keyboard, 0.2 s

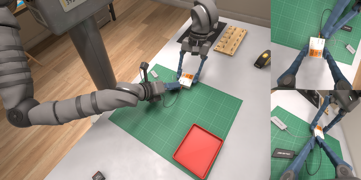R 103 567 419, 74 49 46, 65 -71 -28, 2. L 159 572 465, -16 94 -30, -88 1 48, 53. Camera 594, -10 81 58, 99 12 0

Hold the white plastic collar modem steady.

R> d1 w2 x2 L> x10
